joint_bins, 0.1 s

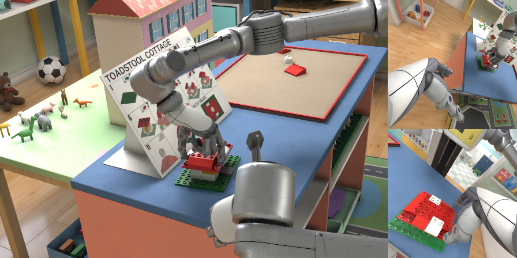R joints 81 25 -63 56 115 -105 -103, 669 -66 75, 0 -3 -100, -90 43 -1, 50, tips 11 5 133, 16 97 135, 7 47 79, -11 44 70. L joints 51 69 -41 75 -62 81 -157, 603 299 176, -53 -63 -57, -83 25 50, 104, tips 9 10 133, 25 -112 135, 6 -113 135, -11 -113 131. Torso joints 598. Base. Camera 719 974 716, -3 -88 -48, -100 7 -7

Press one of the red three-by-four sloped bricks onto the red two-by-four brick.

128 128 128 128 128 128 128 124 128 128 128 128 128 128 128 128 129 128 128 128 128 128 128 128 128 128 128 255 128 128 128 128 128 128 128 128 128 128 128 128 128 128 128 128
